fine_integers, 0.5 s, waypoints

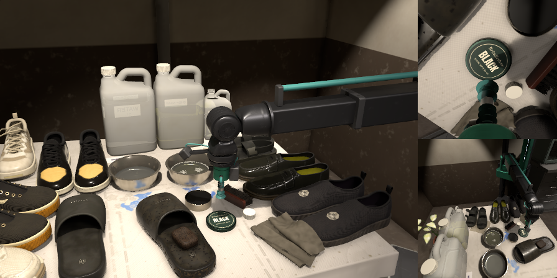R 703 547 81, 0 0 -100, 41 -91 0, 40. Camera 397 1209 573, 42 -81 -42, -89 -47 2
70296,54712,8090,-30733,-6513,6,4000

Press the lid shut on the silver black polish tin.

69997,54437,1137,-30730,-6488,-1,0
